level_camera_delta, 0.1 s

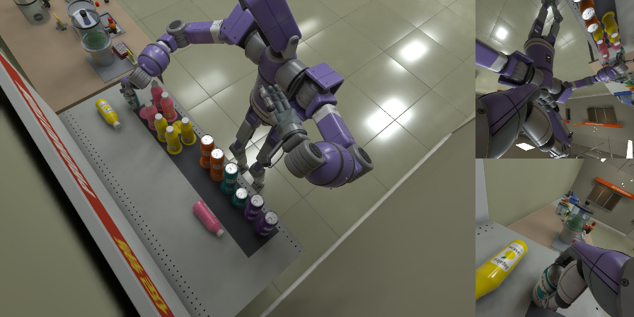R -432 1136 845, -13 99 -10, -60 0 80, 54, tips 15 11 125, 21 80 125, 4 81 125, -13 81 122. L 116 609 484, -51 -35 79, -31 -78 -54, 77, tips 15 -1 125, 21 -92 125, 4 -93 126, -12 -93 122. Base. Camera 1214, 6 90 42, 100 -7 0

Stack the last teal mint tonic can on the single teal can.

R499505499500500500483t500507500i500493500m500494500r500492500 L500500500500500500500t500500500i500500500m500500500r500500500 B500500500
